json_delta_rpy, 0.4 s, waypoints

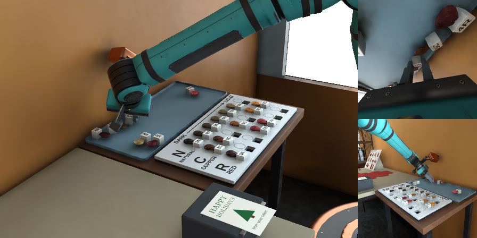R 798 -39 30, 25 -60 -76, 97 18 17, 21. Base. Camera 408 996 589, 21 -86 -46, -98 -22 -3

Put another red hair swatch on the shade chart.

{"arm": {"position": {"x": -12.6, "y": -2.5, "z": 31.8}, "rotation": {"roll": -0.2, "pitch": 0.5, "yaw": 2.1}, "grip": 0.10}}
